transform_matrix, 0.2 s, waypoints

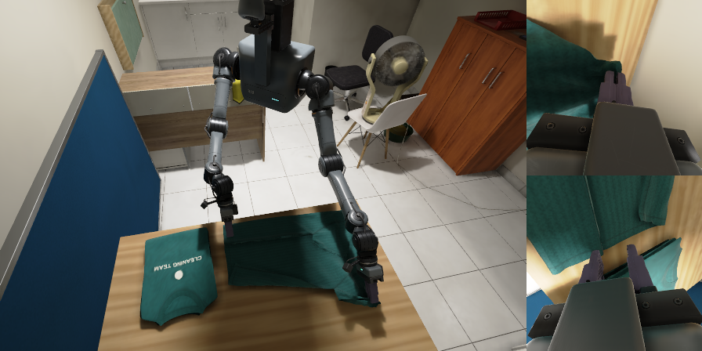R 641 151 878, 38 32 -87, 65 57 50, 36. L 601 748 872, 58 50 -64, 49 42 77, 3. Base. Camera 1042 537 1838, -58 -33 -75, -50 87 1
right matrix: -0.659 0.651 0.376 0.641 0.752 0.574 0.324 0.151 -0.005 0.497 -0.868 0.878; gripper: 0.036
left matrix: -0.655 0.486 0.579 0.601 0.756 0.419 0.504 0.748 0.002 0.767 -0.641 0.872; gripper: 0.003
base: 0.000 0.000 0.000

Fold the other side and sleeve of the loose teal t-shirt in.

left matrix: -0.655 0.490 0.576 0.595 0.756 0.427 0.496 0.743 -0.003 0.760 -0.650 0.881; gripper: 0.004
